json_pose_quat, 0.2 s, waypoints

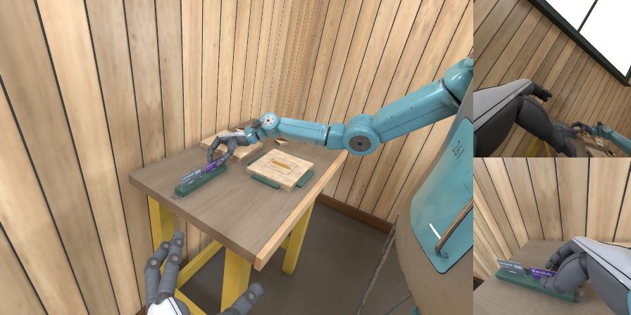R 648 -223 49, 19 74 -65, 97 -25 0, 17, tips 16 29 124, 21 61 126, 4 62 125. L 426 243 199, 6 -99 -12, -95 -2 -32, 96, tips 15 12 123, 21 -106 124, 4 -106 125. Base. Camera 344 433 476, 29 -82 -49, -93 -37 8
{"right": {"position": [0.648, -0.223, 0.049], "rotation": [0.256, -0.717, -0.557, -0.332], "gripper": 0.017, "thumb": [0.016, 0.029, 0.124], "index": [0.021, 0.061, 0.126], "middle": [0.004, 0.062, 0.125]}, "left": {"position": [0.426, 0.243, 0.199], "rotation": [0.371, 0.456, -0.592, 0.551], "gripper": 0.096, "thumb": [0.015, 0.012, 0.123], "index": [0.021, -0.106, 0.124], "middle": [0.004, -0.106, 0.125]}, "base": [0.000, 0.000, 0.000]}

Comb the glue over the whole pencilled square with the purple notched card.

{"right": {"position": [0.648, -0.221, 0.046], "rotation": [0.256, -0.717, -0.556, -0.332], "gripper": 0.009, "thumb": [0.016, 0.033, 0.124], "index": [0.021, 0.055, 0.126], "middle": [0.004, 0.057, 0.125]}}
